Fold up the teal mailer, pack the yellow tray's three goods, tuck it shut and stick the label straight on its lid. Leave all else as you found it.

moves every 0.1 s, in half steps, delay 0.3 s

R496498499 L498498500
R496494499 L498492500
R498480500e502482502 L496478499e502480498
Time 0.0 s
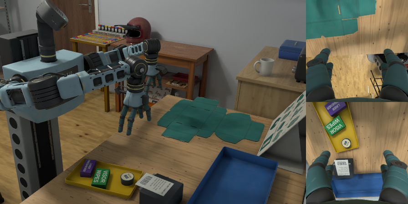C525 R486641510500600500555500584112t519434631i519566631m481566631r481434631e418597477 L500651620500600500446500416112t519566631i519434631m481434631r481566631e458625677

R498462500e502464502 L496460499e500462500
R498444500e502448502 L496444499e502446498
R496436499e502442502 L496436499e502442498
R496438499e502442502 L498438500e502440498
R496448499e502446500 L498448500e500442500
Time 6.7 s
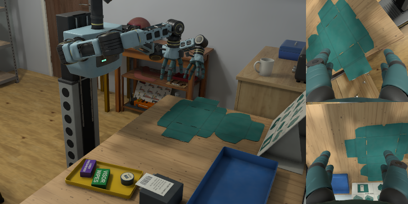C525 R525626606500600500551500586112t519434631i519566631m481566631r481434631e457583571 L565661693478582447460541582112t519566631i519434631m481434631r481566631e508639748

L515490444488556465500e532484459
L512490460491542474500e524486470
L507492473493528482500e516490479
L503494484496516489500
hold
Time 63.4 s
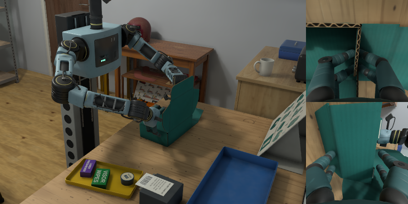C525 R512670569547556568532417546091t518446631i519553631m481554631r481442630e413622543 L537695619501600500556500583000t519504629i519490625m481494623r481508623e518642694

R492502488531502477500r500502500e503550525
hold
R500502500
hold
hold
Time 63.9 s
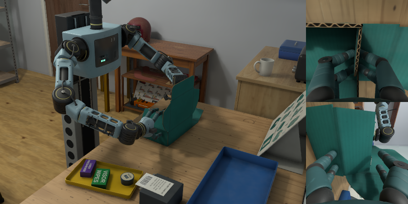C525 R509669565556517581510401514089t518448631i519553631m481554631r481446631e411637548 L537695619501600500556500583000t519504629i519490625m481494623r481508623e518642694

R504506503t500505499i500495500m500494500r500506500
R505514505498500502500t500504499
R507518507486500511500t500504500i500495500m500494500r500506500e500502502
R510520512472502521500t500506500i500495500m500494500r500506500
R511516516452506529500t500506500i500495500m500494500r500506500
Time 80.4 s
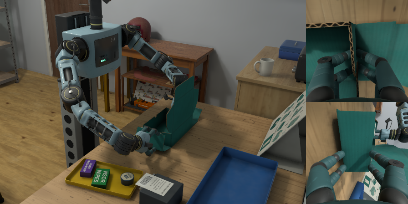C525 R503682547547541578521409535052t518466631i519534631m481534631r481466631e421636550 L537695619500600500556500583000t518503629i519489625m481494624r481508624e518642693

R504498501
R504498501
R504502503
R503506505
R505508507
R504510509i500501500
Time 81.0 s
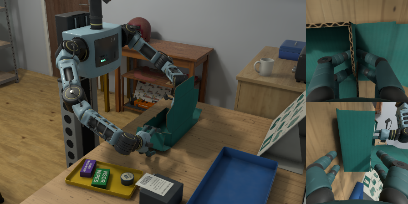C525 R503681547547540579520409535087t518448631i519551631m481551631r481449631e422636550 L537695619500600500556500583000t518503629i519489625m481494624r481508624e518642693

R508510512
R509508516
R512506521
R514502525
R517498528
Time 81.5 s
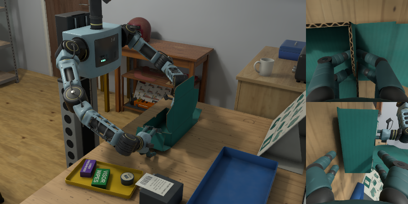C525 R504683548547540579520409535090t518447631i519553631m481553631r481447631e423637551 L537695619500600500556500583000t518503629i519489625m481494624r481508624e518642693

R517490530e491496494
R515474529
R513458527
R515448527
R518446532
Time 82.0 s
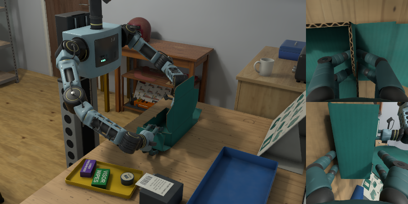C525 R507683552547541579521409535090t518447631i519553631m481553631r481447631e422638551 L537695619500600500556500583000t518503629i519489625m481494624r481508624e518642693

R521452537
R524458543
R526472546
R526482546
R518492532
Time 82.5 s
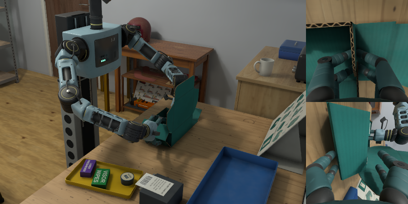C525 R510674558547541578521409535090t518447631i519553631m481553631r481447631e418635549 L537695619500600500556500583000t518503629i519489625m481494624r481508624e518642693

R511496518r500501501
hold
Rt500502501r500502501
hold
hold
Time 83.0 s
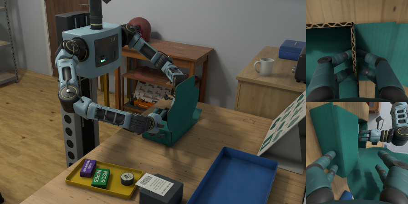C525 R514670565547541578521409535091t518446631i519553631m481553631r481446631e418635549 L537695619500600500556500583000t518503629i519489625m481494624r481508624e518642693

Rr500503501
R503504505498500500500t500505500i500496500m500495500r500505500
R503508505493500503500
R505514507484502507500i500496500
R504516509469508510500t500505500i500496500m500495500r500505500
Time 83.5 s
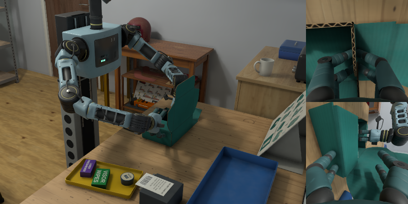C525 R514670565547541578521409535090t518446631i519553631m481553631r481446631e418635549 L537695619500600500556500583000t518503629i519489625m481494624r481508624e518642693

R504518513453516513500t500501500i500496500m500495500r500501500
R503518515436522516500i500495500m500495500e466454473
R501516516424528512500t500499500i500495500m500495500r500499500e471446472
R501514516417530507500i500495500m500495500
R499512518415530498500i500495500m500495500
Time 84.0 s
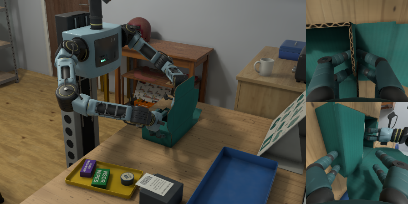C525 R515673567547559566529419551080t518451631i519547631m481545631r481451631e416633547 L537695619500600500556500583000t518503629i519489625m481494624r481508624e518642693

R497510516414528490500i500495500m500495500
R497512516417524484500i500495500m500495500
R497512514421520479500i500495500m500495500
R500514510426516480500i500495500m500495500
R498518508438510484500i500495500m500495500
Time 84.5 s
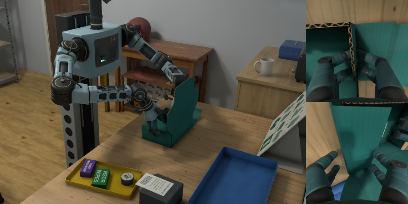C525 R515677569553584511546461580074t518450631i519540631m481539631r481450631e412624543 L537695619500600500556500583000t518503629i519489625m481494624r481508624e518641693

R499522504451508491500i500495500m500495500
R498526500465504493500i500495500m500495500
R498528498476502495500i500499500m500495500
R497534493486502497500m500495500
R496536489m500495500
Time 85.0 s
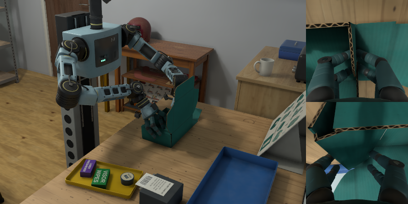C525 R514680570561574470550494586068t518450631i519534631m481532631r481450631e417628545 L537695619500600500556500583000t518503629i519489625m481494624r481508624e518641693

R496532489i500500501m500494500
R494532487i500500501m500494500
R495532485i500500501m500494500
R495532485i500500501m500494500
R494534487m500494500
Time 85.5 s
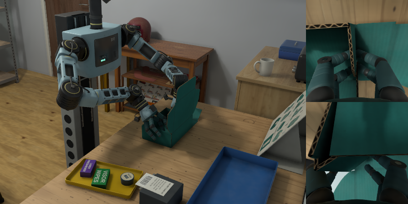C525 R514683570563569465550498586069t518450631i519536630m481525631r481450631e418631547 L537695619501600499556500583000t517503629i519489625m481494624r481508624e518641693

Ri500499502m500494500
Rm500494500
R498532491493500507500i500498502m500494500
Rm500494500
Rm500494500
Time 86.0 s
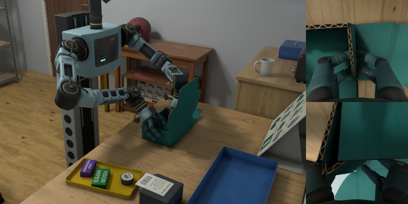C525 R513683569564569466551496586074t518450631i519540629m481516631r481450631e416631546 L537695619501600499556500583000t517503629i519489625m481494624r481508624e518641693

Rt500505501i500492502m500494498r500507501
Rt500507501i500488502m500491496r500510501
Rt500506500i500489501
hold
hold
hold
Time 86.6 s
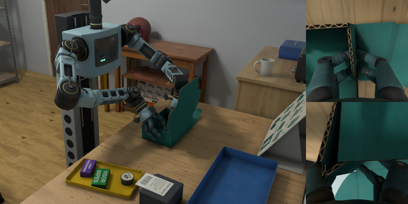C525 R513683569564569466550496586069t518454632i519539629m481511631r481455632e416631546 L537695619501600499556500583000t517503629i519489625m481494624r481508624e518641693

hold
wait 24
R496512491
R497496493
R499494494
R501496496
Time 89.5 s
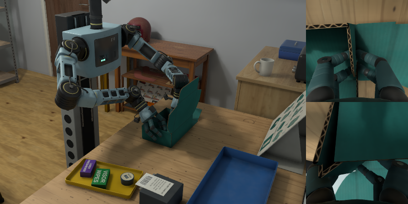C525 R513683569564569466550496586064t518457631i519537629m481509630r481460632e416631546 L537695619501600499556500583000t517502629i519488625m481494624r481508624e518642693

Rm500499499
hold
hold
hold
R499504494
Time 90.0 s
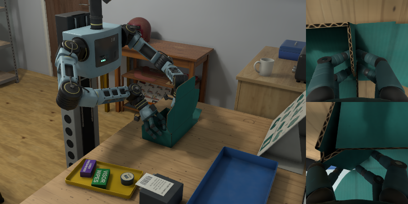C525 R513682569562569464551499586064t518457631i519538630m481504628r481460632e417630546 L537695619500600500556500583000t517503629i519489625m481494624r481508624e518642693

hold
Rt500510500i500501501m500492495r500509499
Rt500517501m500489494r500511500
Rt500513502i500491500m500489493r500508501
Rt500512501i500490500m500489493r500506501
Rt500513500m500490492r500507501
Rt500514499m500490492r500508500
Rt500515498i500492500m500490492r500508500
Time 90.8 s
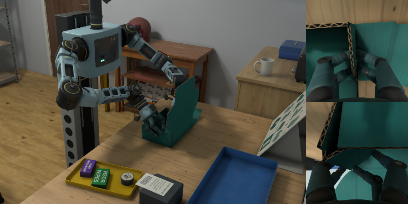C525 R513681569562569464550500586053t518471632i519539631m481497624r481468632e417630546 L537695619500600500556500583000t517503629i519489625m481494624r481508624e518641693

Rt500515498r500508500
Ri500491500m500490492r500508500
Ri500490500r500509500
hold
hold
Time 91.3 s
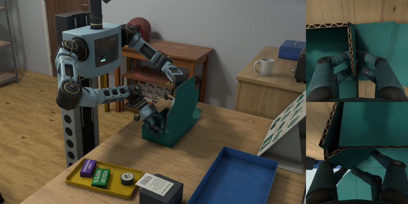C525 R513681569562569463550501586047t519476634i519539632m481494621r481473634e417630546 L537695619500600500556500583000t517503629i519489625m481494624r481508624e518641693

Ri500493500m500494496
Ri500487499m500511506
hold
Ri500486499m500511506
Rm500512505r500506499
Ri500485499m500512505
Rm500511504
Rm500510502
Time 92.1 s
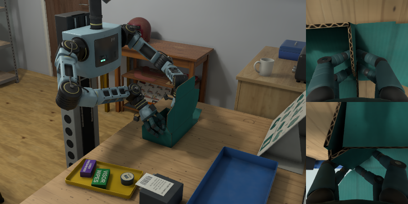C525 R513681568562569463551500586046t518479635i519541632m481504627r481476635e417630546 L537695619501600500556500583000t517503629i519489625m481494624r481508624e518641693

hold
hold
R501502496515500495500
R498496491531500486500
R495492485547500478500
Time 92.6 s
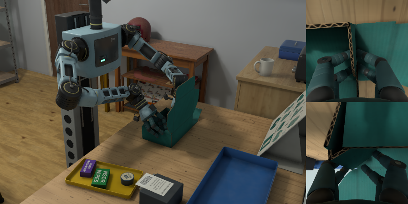C525 R513681568562569463551500586046t518479635i519541632m481518631r481476635e417630546 L537695619501600500556500583000t517503629i519489625m481494624r481508624e518641693

R495486485554498474500i500488499m500509500
R495482485556498474500i501493500m500509501r500504500
R494482487552498475500t500510498i501496500
R498488491542498482500t500510498i502498500r500502500
R500492498531498488500t500510498i502497500m500502500
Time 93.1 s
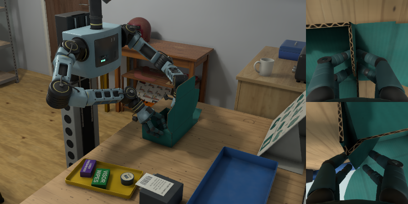C525 R512680566571568481549472583034t518482634i519532632m481523631r481481634e408628544 L537695619500600500556500583000t518503629i519489625m481494624r481508624e518642693

R504496503522498494500t500510498i503496500
R505498505515498497500
R505500505511498498500
hold
Ri500493499
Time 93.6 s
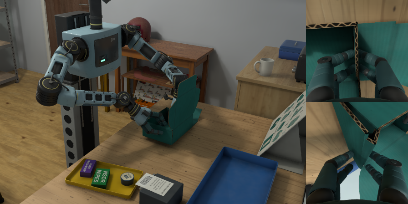C525 R511677565578562499543447573028t517487634i519531632m481528631r481483634e398624543 L537695619500600500556500583000t518503629i519489625m481494623r481508624e518641694

Ri500492499
Ri500491499
hold
R504504509493500503500i500491499
R506506511482500509500
R506506511469502512500e531504500
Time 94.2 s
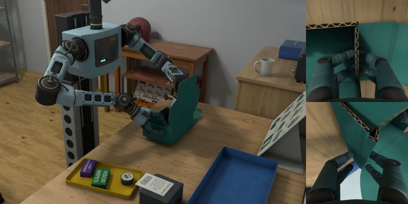C525 R511677565579562501542445572026t517487634i519529632m481528631r481483634e398624543 L537695619500600500556500583000t518503629i519489625m481494623r481508624e518641694

R508506514460502517500e544508502
R508508514455502520500
R507512516453502522500
R507516516453502522500t499512496i500495500
R507518516453502520500i500497500
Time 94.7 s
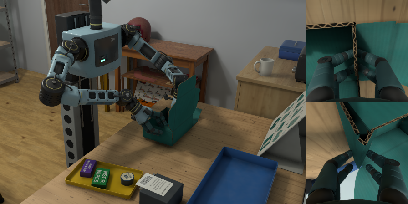C525 R512678565574567490547461579026t518485635i519527632m481528631r481483634e402625543 L537695619500600500556500583000t518503629i519489625m481494623r481508624e518641694

R506520513458500518500t499514495i500499501
R504530511466500516500t499513496i500496501
R503536507477500512500i500495501
R502544502
R500550500490500508500
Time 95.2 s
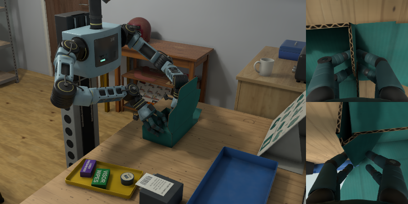C525 R513679567565569469550491586028t520482636i519526631m481528631r481483634e412628544 L537695619501600500556500583000t517503629i519489625m481494624r481508624e518641693

R500554500r500503500
R500556500r500505499
R500554498
R507504497500500502500 L507504497
hold
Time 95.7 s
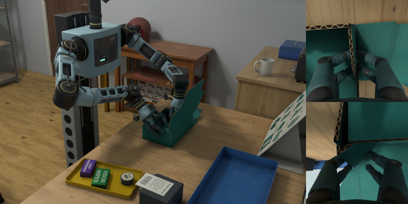C525 R513680568565568466550495586029t519482636i519527630m481528631r481482634e415629545 L537695619501600500556500583000t517503629i519489625m481494624r481508624e518641693

L507504497500500500500
Lt502499499
Lt503498498
Lt503497498
Lt503495497i500508496
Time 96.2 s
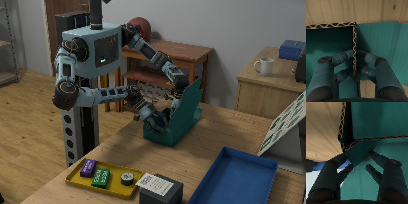C525 R513679567566568468550493586031t519483635i519530632m481528631r481484634e414629545 L537694619501600500556500583000t517504629i519489625m481494624r481508624e518641693

Rr500504499 Lt501492496
R500508498500502500500r500505499 Lt500490496
R499506494511502496500r500506499
R496506489520502492500 L500502502
R496504487527500487500
R495502485529500485500i500489499r500503500 L500500502
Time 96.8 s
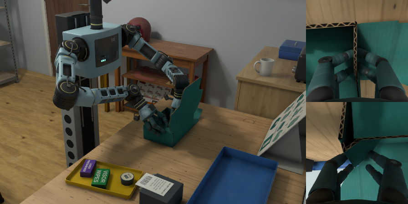C525 R514679567566568468550493586031t519484635i519530632m481528631r481485634e414629545 L538694619501600500556500583000t520504629i519490625m481494624r481508624e518641693

R495500485531500486500r500502500
R496498489527502489500i500487498
R497496493518502493500r500501500 L498500502
R498498500511500496500t500507498
R500498502507500495500
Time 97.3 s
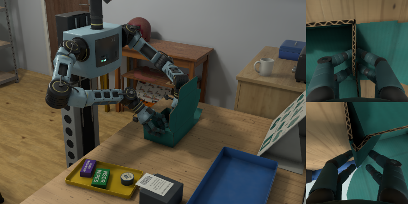C525 R513680565572567481548472583029t518487634i519532633m481528631r481490633e406627544 L538694619501600500556500583000t520503629i519489625m481494624r481508624e518641693

R501500504507500495500
R501500504509500496500
R501500504507500495500
hold
hold
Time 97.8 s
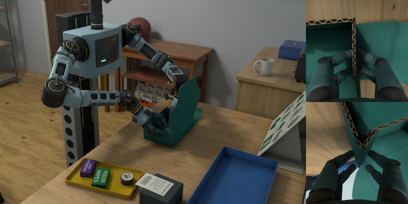C525 R513680565575565487547462580027t518488634i519531633m481528631r481491633e403627543 L538694619501600500556500583000t520503629i519489625m481493624r481508624e518641693

hold
R500498502507500497500 L500504502
R500498502514500492500 L500508502
R498496500520498490500 L500512502
R498496500523498488500 L500516502
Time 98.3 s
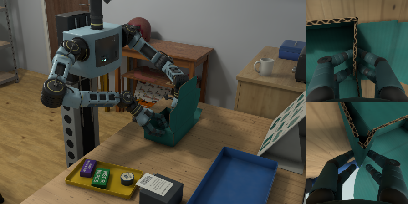C525 R513680565576564489546459579026t518488634i519530633m481528631r481491633e402627543 L537694619501600500556500583000t520503629i519489625m481493624r481508624e518641693

R502496500518498489500 L500520502
R504498503514498492500 L499522504
R505500507 Lt498500500
R508500512 Lt497500500
R510500514 Lt496500500
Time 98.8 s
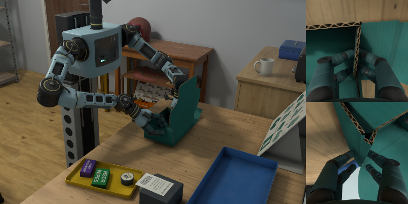C525 R513679564580560498542446573024t518488634i519528633m481528631r481491633e399626543 L537695619501600499556500583000t520503629i519489625m481494624r481508624e518641693

R510498514
R508498514i500492498 Lt498498500
Lt499496500
hold
Rt501510497i500492499
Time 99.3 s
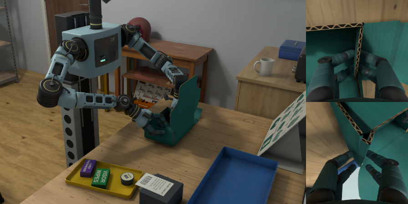C525 R513679565581559499541444572024t517486635i519526632m481528631r481491633e399626543 L537695619501600500556500583000t517504628i519490625m481494623r481508624e518641693

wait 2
L500518502498500500500
L500514502497500495500
L500512502495500493500
L500508502493500493500
L500504500494500491500
L498500500494500491500
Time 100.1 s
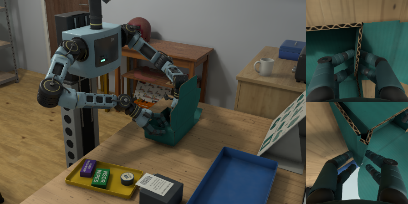C525 R513679565581559499541445572023t517485635i519524633m481528631r481491633e399626543 L538694619502600500556499583000t517504629i519489625m481494624r481508624e518641693

L498498500494500491500
L498496500494500491500
Lt502497498
Lt503496497
Lt503494495
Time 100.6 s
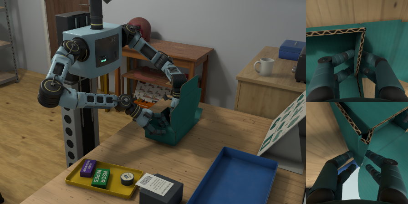C525 R514679566581559499541444572023t517486635i519525633m481528631r481491633e399626543 L538694619507600497556499583000t518504630i519490625m481494624r481509625e519642696

Lt501492495
Lt499490495
Lt497489495
R501500504495500503500
R503502507484500507500
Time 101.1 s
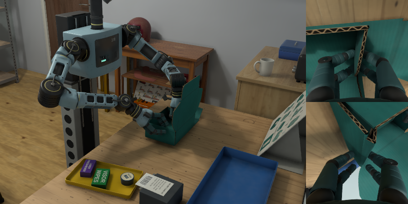C525 R514679566581559499541444572021t517488634i519525633m481528631r481491633e399627543 L538694619510599495556499583000t521505628i519490625m481494624r481509625e519642697

R506502509473500513500
R508504512466500518500
R508504512461498521500i500492498e554502504
R508506512459498521500i500491498
R506508513459500521500
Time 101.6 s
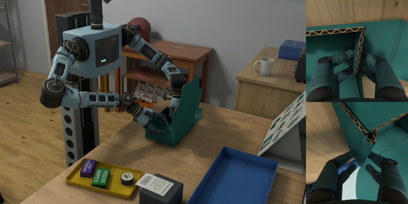C525 R515679566578562494544453577020t517488634i519524633m481528631r481491633e401627543 L538694619510599495556499583000t518503628i519489625m481494624r481509625e519642697

R504508513460500519500
R502512513462502517500i500496499
R502514511464500518500 L498498498
R502514511473500513500
R500512508484500509500
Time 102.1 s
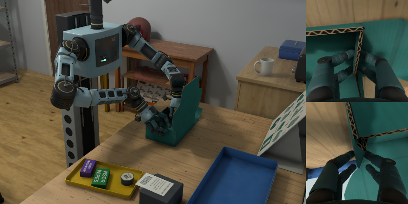C525 R516681568568569476548483586013t518489634i519518632m481528631r481491633e411628545 L538694619510599495556499583000t518503628i519489625m481494624r481509625e519642697

R501510506
Rr500503500
Rr500504499
Rr500506499
Rt501504499i500499500r500504499
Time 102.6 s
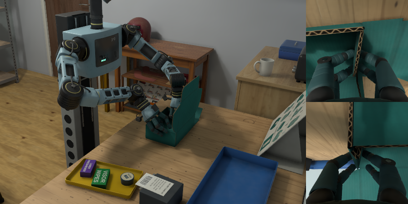C525 R516681568563569465549499587011t517490634i519517631m481528631r481490633e418630546 L538694619510599495556499583000t518503628i519489625m481494624r481509625e519642697

Rt500501500r500501500 L500498498500500502500
R499510504t500499500i500501500m500501500r500498500 L502498500499498504500
R499516504t500497500i500504500m500504500r500496500 L502498502501496504500
R500520502t501495499i500506500m500506500r500495499 L504498503501494506500
R500522502t502491498i500506500m500502500r500491498 L504500503501494506500
R498520500t502493497i500505500m500497500r500493497 L504500503503494507500
